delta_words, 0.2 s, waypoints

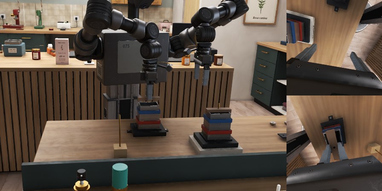R 41 425 1401, 0 100 0, 16 0 -99, 23. L 279 354 1463, -1 100 0, -17 0 99, 110. Base. Camera 596, 1 29 96, 100 -4 0

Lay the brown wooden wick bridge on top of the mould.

R down 2 close 10 L right 0 tipaway 0 B500500500
